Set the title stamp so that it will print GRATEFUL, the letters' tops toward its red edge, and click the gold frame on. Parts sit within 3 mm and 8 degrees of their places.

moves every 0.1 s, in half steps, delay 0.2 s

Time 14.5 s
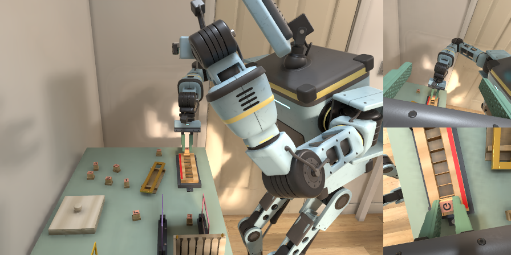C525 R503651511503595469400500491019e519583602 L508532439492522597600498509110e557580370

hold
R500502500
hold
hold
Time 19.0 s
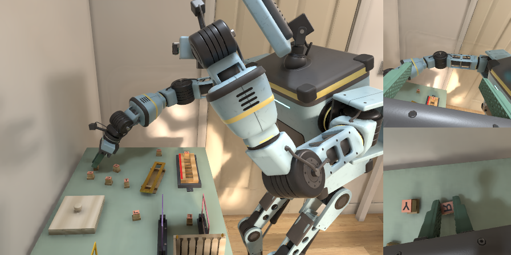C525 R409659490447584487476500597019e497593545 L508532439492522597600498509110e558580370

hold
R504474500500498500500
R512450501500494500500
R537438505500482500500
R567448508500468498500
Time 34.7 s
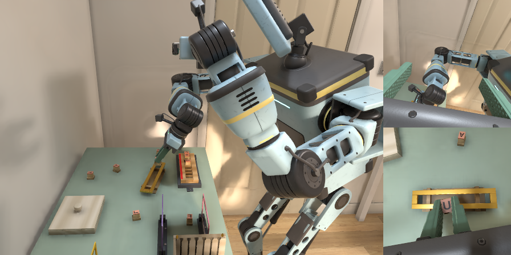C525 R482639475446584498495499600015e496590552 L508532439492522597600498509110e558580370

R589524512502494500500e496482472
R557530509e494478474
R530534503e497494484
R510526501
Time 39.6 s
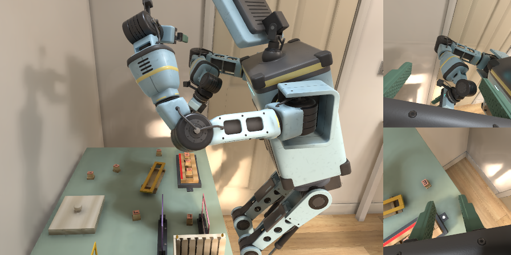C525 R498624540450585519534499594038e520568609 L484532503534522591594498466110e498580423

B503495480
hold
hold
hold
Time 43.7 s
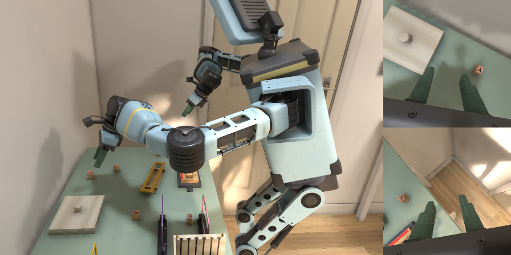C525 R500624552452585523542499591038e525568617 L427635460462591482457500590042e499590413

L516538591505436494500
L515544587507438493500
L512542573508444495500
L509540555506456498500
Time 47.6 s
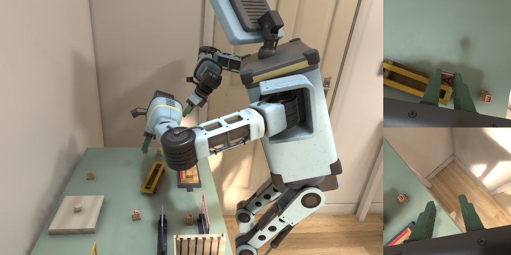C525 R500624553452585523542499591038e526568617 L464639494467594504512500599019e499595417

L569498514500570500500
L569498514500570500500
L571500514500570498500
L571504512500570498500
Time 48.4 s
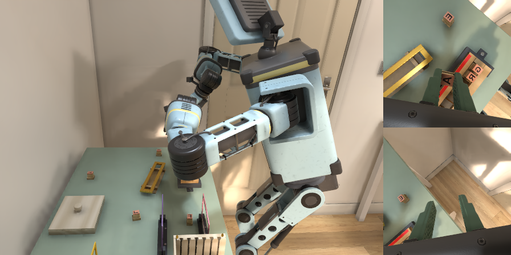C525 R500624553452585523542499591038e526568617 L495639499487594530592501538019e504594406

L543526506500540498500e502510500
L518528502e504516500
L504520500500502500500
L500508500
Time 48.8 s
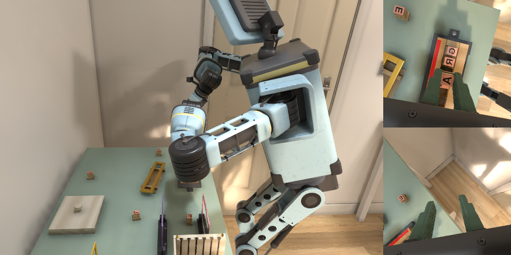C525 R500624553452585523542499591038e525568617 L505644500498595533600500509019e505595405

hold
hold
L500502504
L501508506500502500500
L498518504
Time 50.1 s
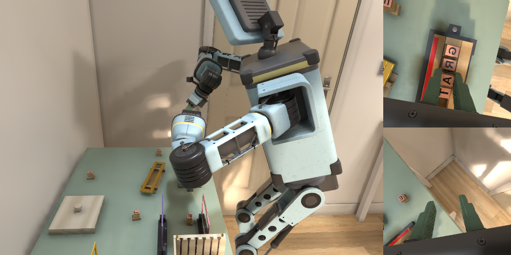C525 R500624553452585523542499591038e525568617 L505653501498594533600500508019e506600406

hold
L500504500
L500508500500500500511
L500508500
hold
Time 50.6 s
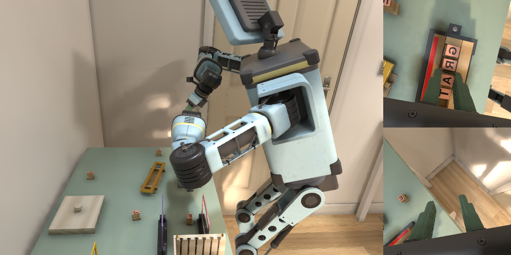C525 R500624553452585523542499591038e525568617 L505654501498595533600500508019e506601406

hold
L500496500500500500512
L500476500
L496456502502500500500
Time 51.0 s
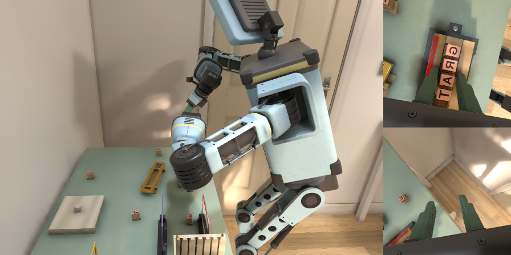C525 R500624553452585523542499591038e525568617 L505654501498594533600500508037e506601406

L470446521506500499500
L441450539510502501500e478474524
L416466555514502501500
L407486564516502501500
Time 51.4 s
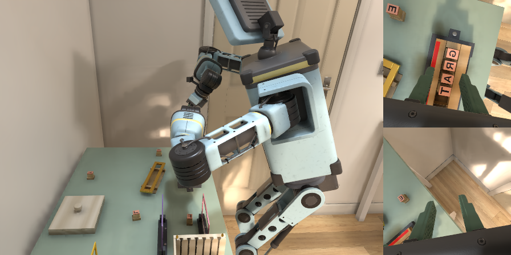C525 R500624552452584523542499591038e525568617 L500645504498593535600500508042e503596408

L407504562516502503500
L416516555514502503500
L433530544512502501500
L451538532508502501500
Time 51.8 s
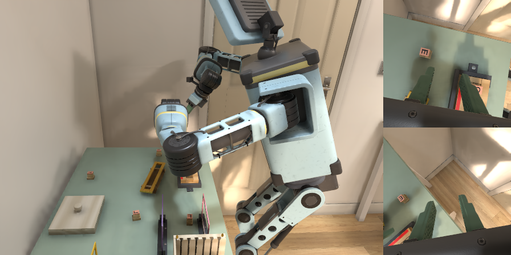C525 R500624553452585523542499591038e525568617 L481643517498589546600500506042e499598418

L471540516
L489534507
L498520502
hold
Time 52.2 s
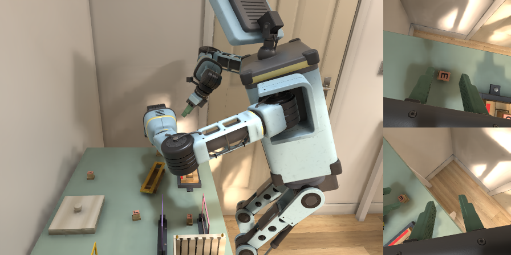C525 R500624553452585523542499591038e525568617 L472651523498587550600500504042e499603423

hold
hold
L502520500
L502536500
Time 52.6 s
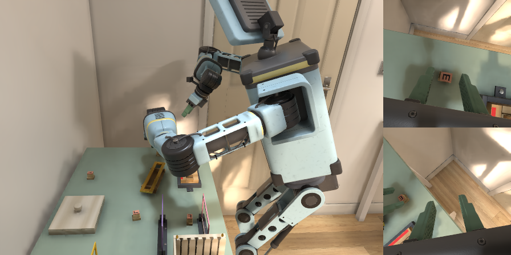C525 R500624553452585523542499591038e525568617 L472652523498587550600500505042e499603423

L502536500
L500522500
L500512500
hold
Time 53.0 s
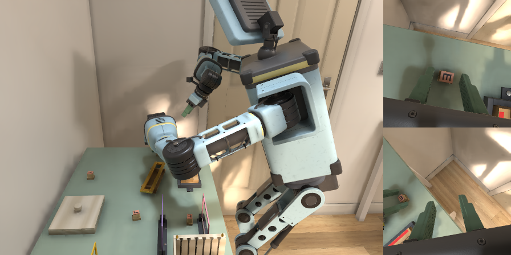C525 R500624553452585523542499591038e525568617 L473659523498587550600500505042e500606423

hold
L500500500500498500467
hold
hold
hold
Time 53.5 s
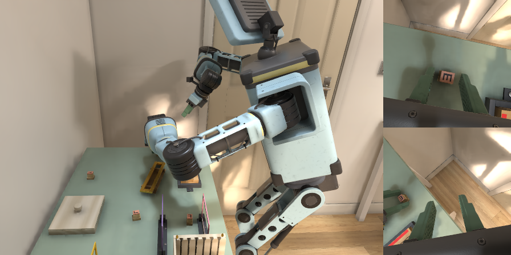C525 R500624553452585523542499591038e525568617 L472659523497587550600500506026e500606424

hold
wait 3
L502472498e496480494
L507444491
L528426472
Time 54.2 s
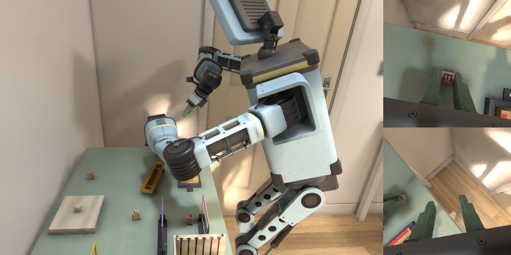C525 R500624553452585523542499591038e525568617 L473659523497587550600500506019e500605423

L554424449
L574436425
L587458412500498498500
L591480408
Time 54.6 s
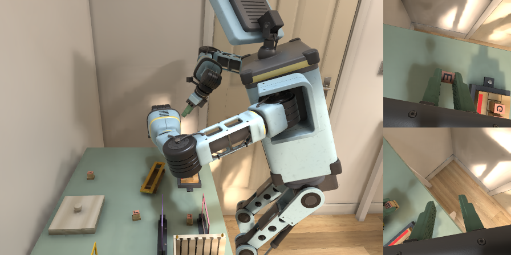C525 R500624553452585523542499591038e526568617 L480643515497587550600501506019e503598411

L587498412500498498500
L576514425e564486422
L561524441e555488439
L537534465
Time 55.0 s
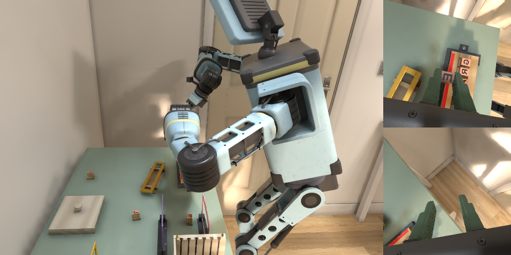C525 R500624552452585523542499591038e526568617 L499640496496587550600500508019e516594391

L517536485
L504522496
L500508498
hold
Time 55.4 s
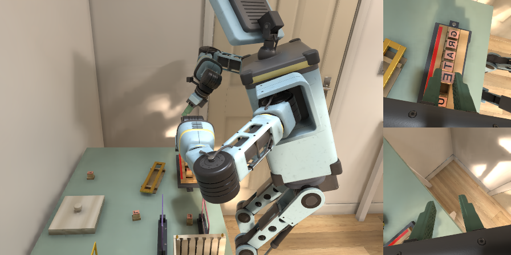C525 R500624553452585523542499591038e525568617 L506646490497587550600499507019e521595386

hold
L500512500
L500522500
L502524502
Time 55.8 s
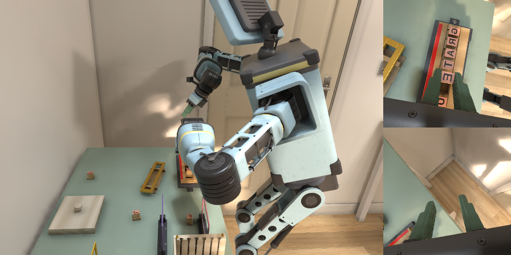C525 R500624553452585523542499591038e525568617 L506647490497587550600499508019e521596386

L500518502
L500516500
L500512500
L500506500
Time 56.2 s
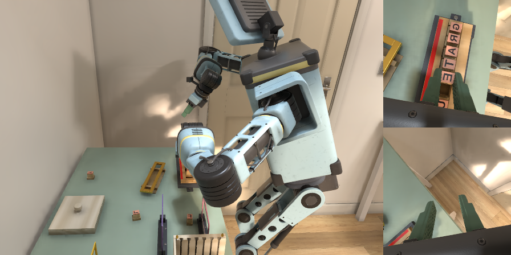C525 R500624553452585523542499591038e525568617 L506652490497587550600499508019e522598387

L500502500
hold
hold
L500506500
L500510500500500500511
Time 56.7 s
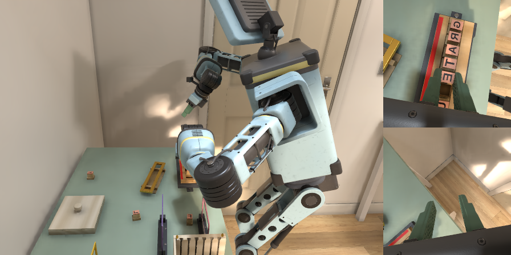C525 R500624553452585523542499591038e525568617 L506653490497587550600499508019e522598387

hold
hold
L500500500
L500496500500500500512
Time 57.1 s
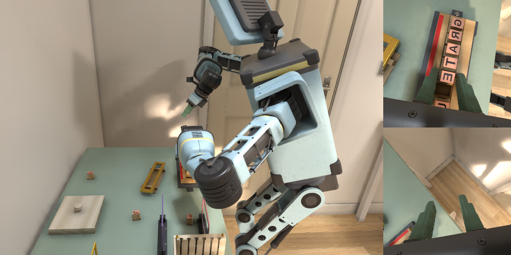C525 R500624553452585523542499591038e525568617 L506654490497587550600499508030e522599387

L500474500
L499452494498502500500
L500452472496520500500
L502464448494542501500
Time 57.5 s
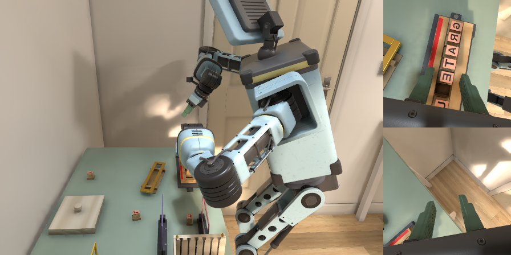C525 R500624553452585523542499591038e525568617 L506649489497587549600500507042e522597386

L504478429494552501500
L506486423494554501500
L509490417494558502500
L509494411494562502500
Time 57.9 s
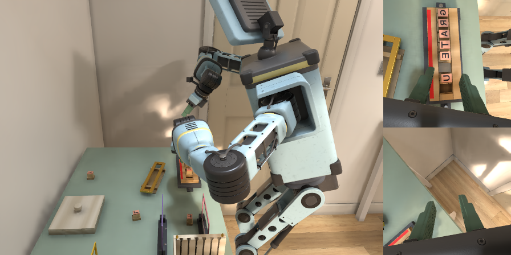C525 R500624552452585523542499591038e525568617 L506643476513589544596500473042e528589380

L508498403494566504500
L507500395492570505500
L507504391493572507500
L505510389495572506500
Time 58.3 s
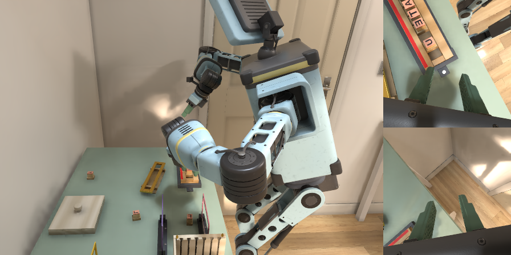C525 R500624553452585523542499591038e525568617 L508642455528591530573500431042e536585374

L502516387495572506500
L501520392495572508500
L500526404497566508500
L499532420497554506500
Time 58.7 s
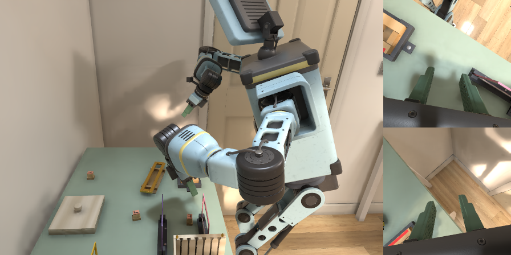C525 R500624552452585523542499591038e525568617 L509645431534593511528501404042e543581371

L500536448496534504500
L500534476498514502500
L499520494
hold
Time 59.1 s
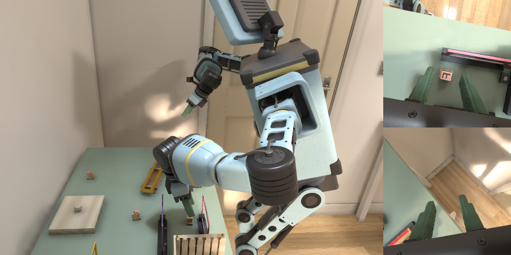C525 R500624553452585523542499591038e525568617 L509652419533594501501500400042e547581369

hold
L498500500
hold
L500502500
L500508502
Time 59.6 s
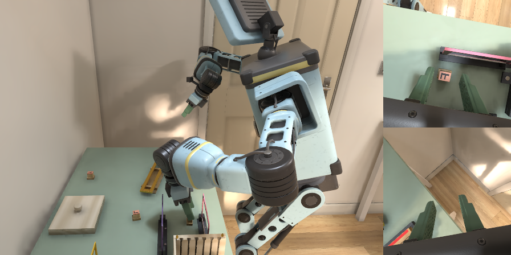C525 R500624553452585523542499591038e525568617 L509653419533595500501500400042e546581369

L500516502
L500524502
L500526500
L500522500
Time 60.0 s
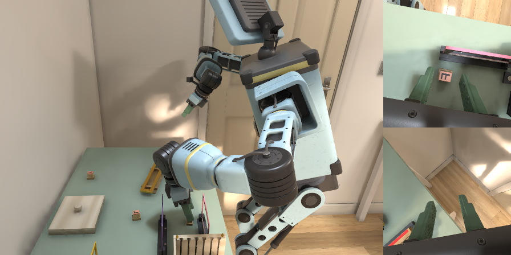C525 R500624553452585523542499591038e525568617 L508655419532595500501500400042e546582370

L500516500
L500508500
hold
hold
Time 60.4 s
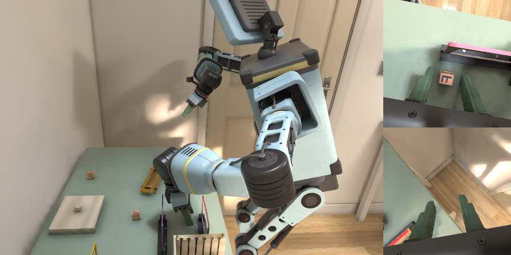C525 R500624553452585523542499591038e525568617 L509659419533595500501500400042e545583370

L500500500500500500467
hold
hold
hold
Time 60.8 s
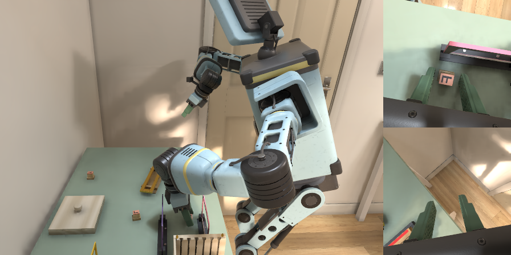C525 R500624553452585523542499591038e525568617 L508659419533595500501500400025e545583370

hold
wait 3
L500474502500498500500
L501448510500492500500
L499434538500470500500
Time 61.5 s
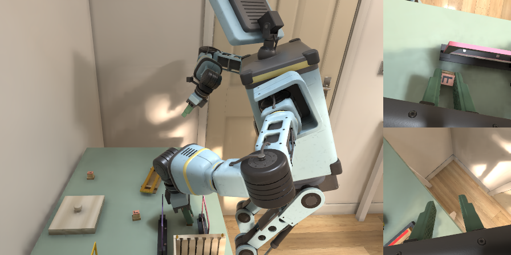C525 R500624553452585523542499591038e525568617 L509659420533594500501500400019e545582370

L500434568500448500500e488488503
L497446587502436500500
L496460595502432500500
L498474595502432498500
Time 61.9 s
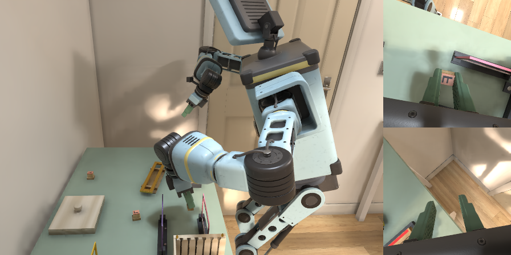C525 R500624553452584523542499591038e525568617 L508645430530595509528500404019e544580370

L496480593502432500500
L494488591500434500500
L493492589500436500500
L493496585502438500500e458512526
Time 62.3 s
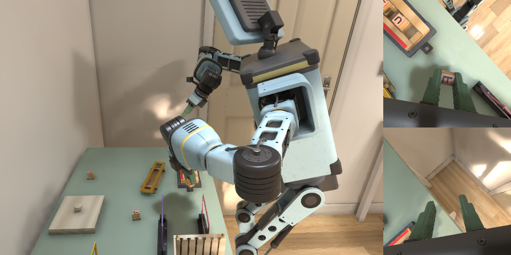C525 R500624552452585523542499591038e525568617 L508640450523595523571500430019e537583374

L491500583502440500500e454512528
L491504579502442500500
L491510579500442500500
L496514575500444500500
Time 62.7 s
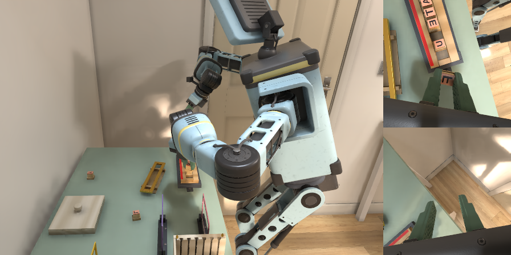C525 R500624552452585523542499591038e525568617 L506639468511595531594500467019e526586380

L502522566502448500500
L504528542502468500500
L504530518500486500500
L500520504
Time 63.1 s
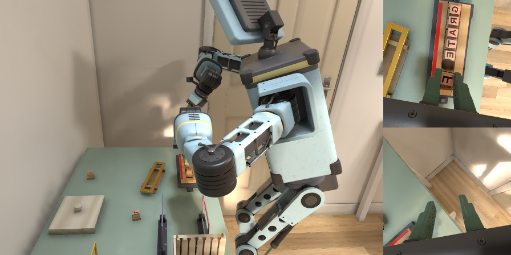C525 R500624553452585523542499591038e525568617 L506643483498595533600500505019e517593389

L500508500
hold
hold
L500512500
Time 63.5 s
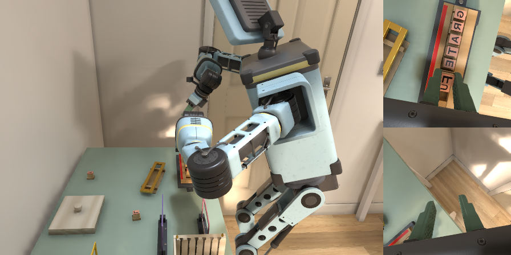C525 R500624552452585523542499591038e525568617 L506647484497595532600500508019e517594390

L500524500
L502524500
L502518500
L500516500
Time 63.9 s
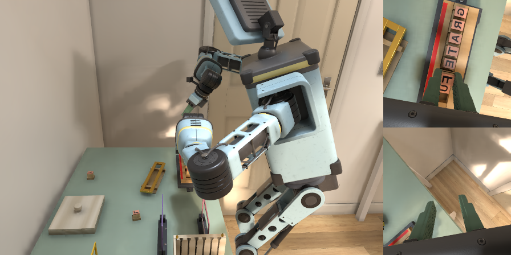C525 R500624553452585523542499591038e525568617 L506650484497595532600500508019e517596390

L500512500
L500506500e498496500
hold
hold
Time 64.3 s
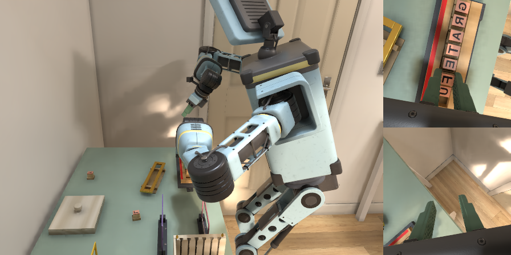C525 R500624553452585523542499591038e525568617 L506653484497595532600500508019e518597390

L500500500
L500502500
L500506500
L500510500500500500511
hold
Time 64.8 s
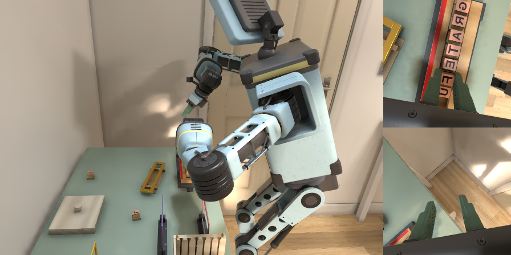C525 R500624553452585523542499591038e525568617 L506653484497595532600500508019e518597390

hold
hold
L500496500500500500512
L498476500
